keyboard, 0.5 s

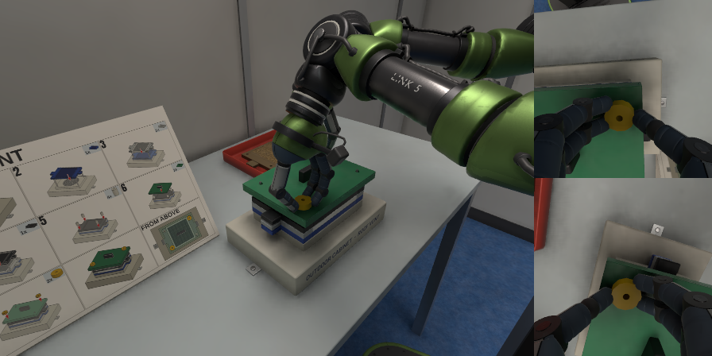R 92 312 627, 5 100 -2, 90 -6 -42, 19, tips 0 -17 144, 12 18 146, -12 19 146. L 46 311 429, 4 100 3, -83 5 -55, 19, tips 0 17 145, 12 -19 146, -12 -20 147. Base. Camera 467, -2 53 85, 100 4 0

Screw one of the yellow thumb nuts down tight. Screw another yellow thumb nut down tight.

R> d1 w1 e45 x15 middle 0 -1 0 L> a1 w1 e46 x15 thumb 0 -6 -5 index 0 4 -2 middle 0 5 -3
